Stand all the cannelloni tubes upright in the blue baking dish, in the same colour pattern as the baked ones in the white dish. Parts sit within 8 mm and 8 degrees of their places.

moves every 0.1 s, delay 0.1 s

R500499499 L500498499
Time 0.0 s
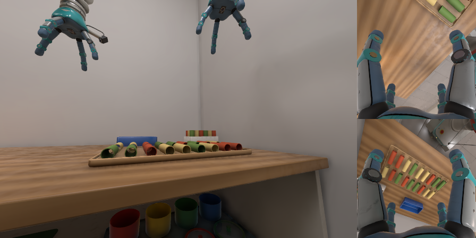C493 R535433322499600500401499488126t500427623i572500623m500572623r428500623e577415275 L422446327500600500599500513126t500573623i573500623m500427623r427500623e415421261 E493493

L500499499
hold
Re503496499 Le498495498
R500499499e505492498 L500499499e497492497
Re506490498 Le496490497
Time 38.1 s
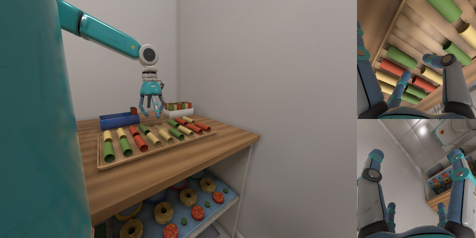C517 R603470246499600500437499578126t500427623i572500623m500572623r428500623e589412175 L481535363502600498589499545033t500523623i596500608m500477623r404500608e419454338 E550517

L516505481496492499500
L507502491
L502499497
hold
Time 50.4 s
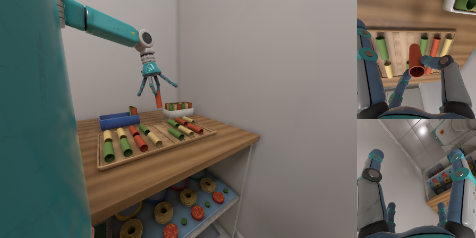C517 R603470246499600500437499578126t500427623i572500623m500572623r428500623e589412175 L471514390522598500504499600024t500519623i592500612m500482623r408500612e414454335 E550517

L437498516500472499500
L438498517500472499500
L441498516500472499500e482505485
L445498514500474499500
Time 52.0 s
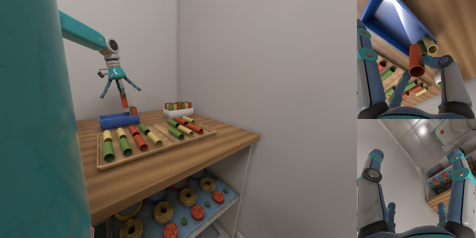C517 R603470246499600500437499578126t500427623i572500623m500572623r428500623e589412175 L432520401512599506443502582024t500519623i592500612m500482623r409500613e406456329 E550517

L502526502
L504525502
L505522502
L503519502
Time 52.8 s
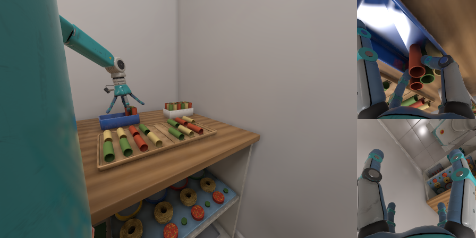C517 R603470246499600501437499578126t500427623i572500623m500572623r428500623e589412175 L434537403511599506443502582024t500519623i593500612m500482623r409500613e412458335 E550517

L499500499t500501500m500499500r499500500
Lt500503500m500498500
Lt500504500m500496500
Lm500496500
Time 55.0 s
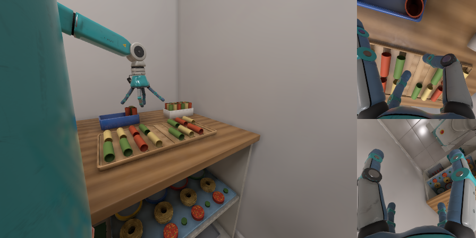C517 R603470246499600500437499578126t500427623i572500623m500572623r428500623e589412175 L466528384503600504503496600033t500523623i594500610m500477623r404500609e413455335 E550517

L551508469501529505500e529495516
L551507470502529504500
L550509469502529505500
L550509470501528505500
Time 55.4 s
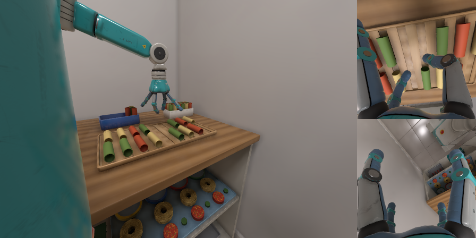C517 R603470246499600500437499578126t500427623i572500623m500572623r428500623e589412175 L489532371497600507547496588033t500523623i594500610m500477623r404500609e427454342 E550517

L549508470501528505500
L547507471501527504500
L542507474501524504500
L531505480501518503500e534498504
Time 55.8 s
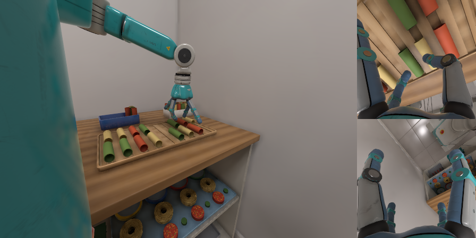C517 R603470246499600500437499578126t500427623i572500623m500572623r428500623e589412175 L510536358493599510578499562033t500523623i594500610m500477623r404500609e447455347 E550517

L519502488501511501500e522497501
L509499494500506500500e509501501
L502499498e501503501
Le501500500
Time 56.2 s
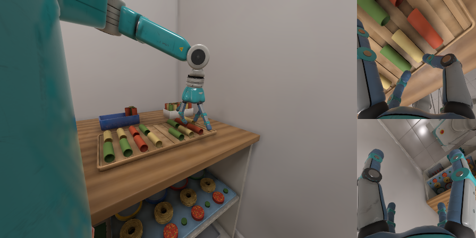C517 R603470246499600501437499578126t500427623i572500623m500572623r428500623e589412175 L515537355493599511584500554033t500523623i594500610m500477623r404500609e453455348 E550517

hold
hold
L499506500
L499514500
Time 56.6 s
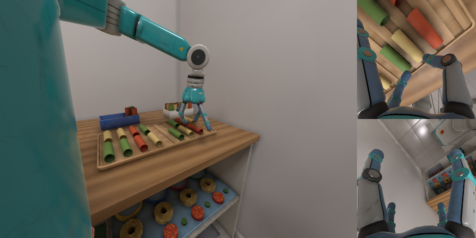C517 R603470246499600500437499578126t500427623i572500623m500572623r428500623e589412175 L515539355493599511584500554033t500523623i594500610m500477623r404500609e453455348 E550517

L499522500
L498526500t500496500m500504500
L499522500m500505500
L499515500t500496500m500505500
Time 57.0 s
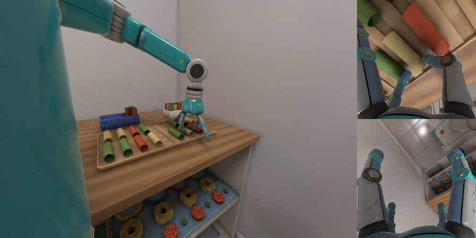C517 R603470246499600500437499578126t500427623i572500623m500572623r428500623e589412175 L515549355492599511584500554028t500520623i594500610m500479623r404500609e456460349 E550517

L499506500t500496500m500505500
L499501499t500499500m500501500
L499500499i501500499
Lr501500501
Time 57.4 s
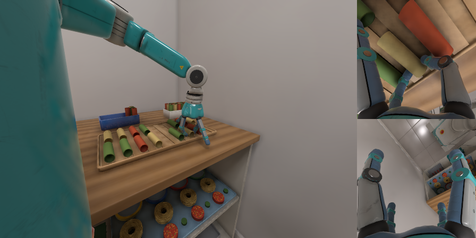C517 R603470246499600501437499578126t500427623i572500623m500572623r428500623e589412175 L515551356493599511584500554024t500519623i594500610m500482623r404500609e456461349 E550517

Lm500500499
L499499499501500500500i501500499
L498492500503500501500r501500501
L497483502505500503500
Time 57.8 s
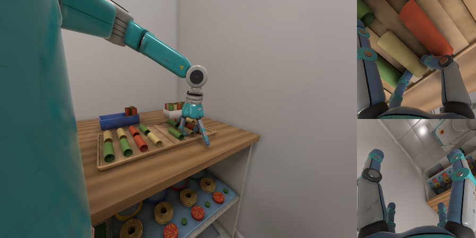C517 R603470246499600500437499578126t500427623i572500623m500572623r428500623e589412175 L514550356492599513584500554024t500520623i593500611m500482623r405500610e456460349 E550517

L496474506506500504500
L494468508506500504500m500501500
L494464508506500503500
L494462507505500503500e493481494
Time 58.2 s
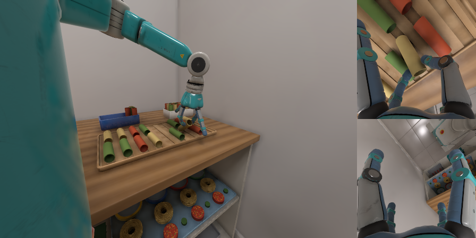C517 R603470246499600500437499578126t500427623i572500623m500572623r428500623e589412175 L512537359487597522584500554025t500519623i593500612m500481623r405500610e454455348 E550517

L493457506503500502500
L491454505501502501500
L476458510500506501500m500502499
L460467517500511500500
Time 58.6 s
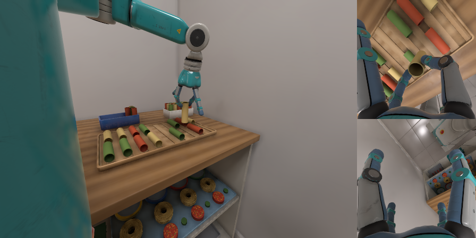C517 R603470246499600500437499578126t500427623i572500623m500572623r428500623e589412175 L507519363486596525587500550025t500519623i593500612m500482623r405500610e445448345 E550517

L449481522499514500500
L444492524499516500500m500501500
L443497524499516500500
L443498524499516501500
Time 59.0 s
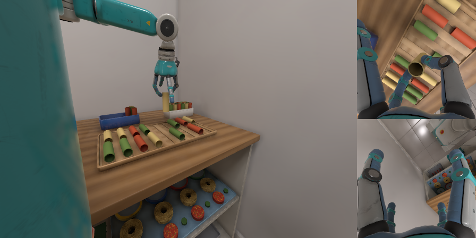C517 R603470246499600500437499578126t500427623i572500623m500572623r428500623e589412175 L484514373492596526596500529024t500519623i593500612m500482623r405500610e419451337 E550517

L444498525500516501500
L443498526500516500500
L443498525499516500500
L443498524499516500500e474511478
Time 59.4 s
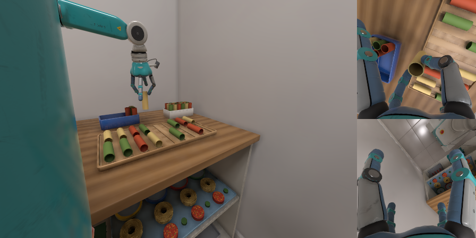C517 R603470246499600500437499578126t500427623i572500623m500572623r428500623e589412175 L459514384498597526600500505024t500519623i593500612m500482623r405500610e403456326 E550517

L447497523499515500500e480513483
L452498521499514500500
L465499515500511501500
L477499509500507501500
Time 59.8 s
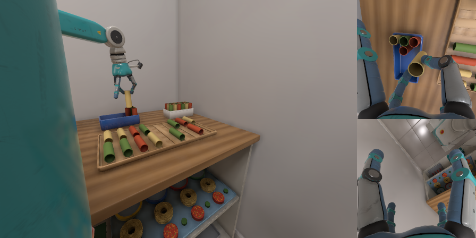C517 R603470246499600501437499578126t500427623i572500623m500572623r428500623e589412175 L439514393504597524599500485024t500519623i593500612m500482623r405500610e396460321 E550517

L490498504
L497498501
hold
hold
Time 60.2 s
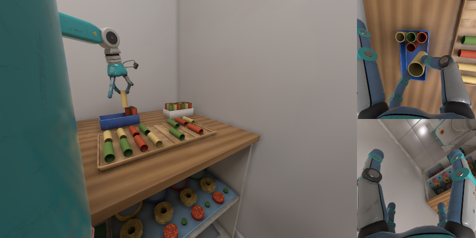C517 R603470246499600500437499578126t500427623i572500623m500572623r428500623e589412175 L436513394504597524598500483024t500519623i593500612m500482623r405500610e396460320 E550517

L499508501504500498500m500502499
L498517501507500496500
L498524501505500497500
L500528503
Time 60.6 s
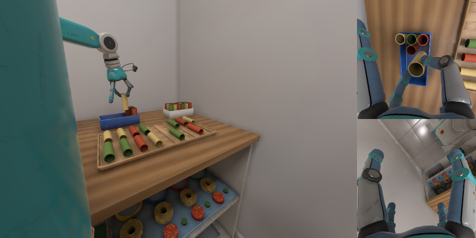C517 R603470246499600501437499578126t500427623i572500623m500572623r428500623e589412175 L436520395507595530598498483024t500519623i593500612m500482623r405500610e394461318 E550517

L503529503m500501500
L504527502e506501508
L504523501
L505519501
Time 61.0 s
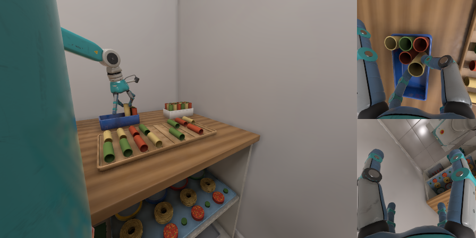C517 R603470246499600501437499578126t500427623i572500623m500572623r428500623e589412175 L437532396507595530598498483024t500519623i593500612m500482623r405500610e396461321 E550517

L503515501
L501508501i501500499
L499503500m500501500
L499500499t500501500i501500500m500499500
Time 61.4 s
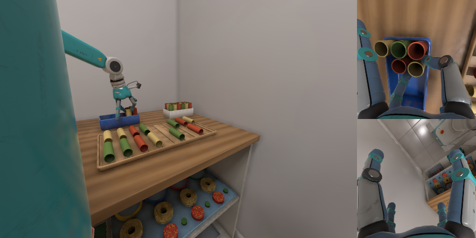C517 R603470246499600501437499578126t500427623i572500623m500572623r428500623e589412175 L438537397507595530598498483024t500519623i592500612m500482623r405500610e398460323 E550517

Lt500503500i501500499m500497500
Lt500504500m500496500
Lm500496500
Li502500498r499500499
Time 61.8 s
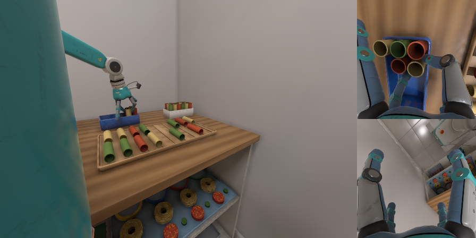C517 R603470246499600501437499578126t500427623i572500623m500572623r428500623e589412175 L438537397507595530598498483032t500523623i593500611m500478623r405500610e398460323 E550517

Li503500498
hold
Li502500498r498500498
Li501500499
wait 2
L500491500r497500497
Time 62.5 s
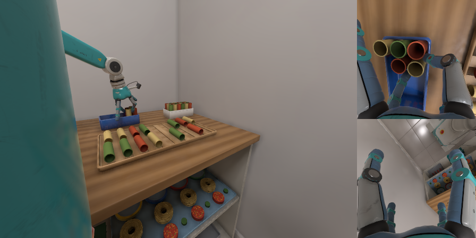C517 R603470246499600500437499578126t500427623i572500623m500572623r428500623e589412175 L438537397507595530598498483033t500524623i596500609m500477623r406500610e398460323 E550517

L500481500
L502469499500499499500
L508463498498496499500
L529479497494489499500
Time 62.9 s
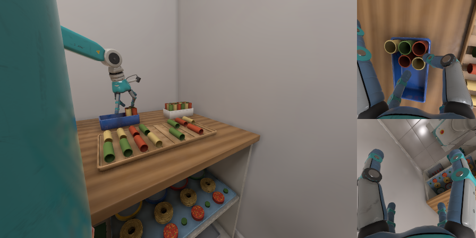C517 R603470246499600500437499578126t500427623i572500623m500572623r428500623e589412175 L440526396508595529599497485033t500524623i596500609m500477623r406500610e397460322 E550517

L549500496491482499500
L558512496489479499500
L558515495489478499500
L557515495489478499500
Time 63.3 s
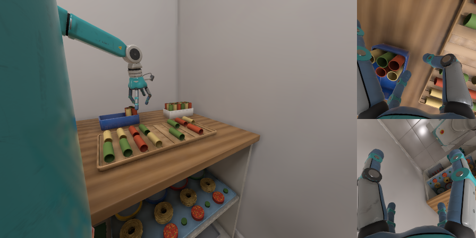C517 R603470246499600500437499578126t500427623i572500623m500572623r428500623e589412175 L463529394502599516599496516033t500524623i596500609m500477623r406500610e414455335 E550517

L556515495489478498500
L555514495490479498500
L549512495491481498500
L535508496493486499500
